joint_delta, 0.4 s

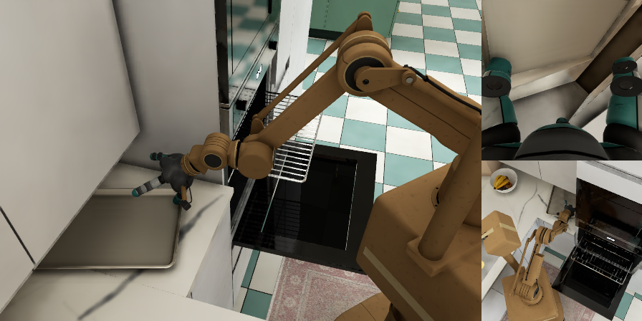R joints -52 61 143 1 39 -1, 517 626 83, 47 62 -63, 38 50 78, 133, tips 0 -79 120, 70 40 120, -70 40 120. Torso joints 192. Camera -274 791 874, 65 -35 -68, -47 -88 0

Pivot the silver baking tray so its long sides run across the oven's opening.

R488449553532554449500t500496498i500500500
